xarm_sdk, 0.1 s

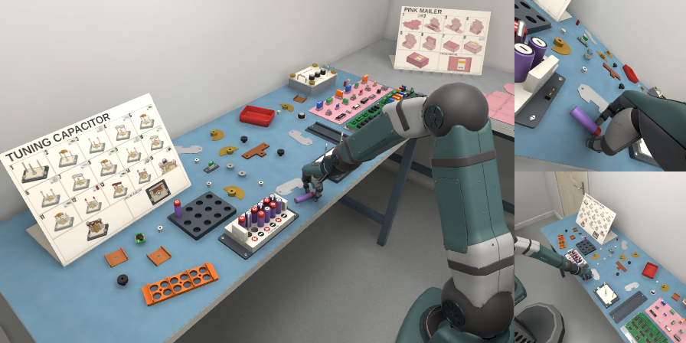R 506 -306 16, -3 -6 -100, 86 -51 0, 14, tips 15 27 125, 16 67 126, 7 44 69. Base. Camera 183 582 797, 40 -69 -60, -85 -52 3
arm.set_servo_cartesian([506.4, -306.2, 15.8, 179.9, 3.9, 59.5])
arm.set_gripper_position(125)
arm.move_thumb(14.9, 26.7, 125.0)
arm.move_index(15.6, 67.5, 125.5)
arm.move_middle(6.8, 44.0, 69.2)
base.move(0.0, 0.0, 0.0)

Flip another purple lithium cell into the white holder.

arm.set_servo_cartesian([506.5, -306.2, 15.9, 179.9, 4.0, 59.4])
arm.set_gripper_position(144)
arm.move_thumb(14.9, 25.3, 125.0)
arm.move_index(14.7, 68.1, 125.5)
arm.move_middle(5.8, 44.0, 71.7)
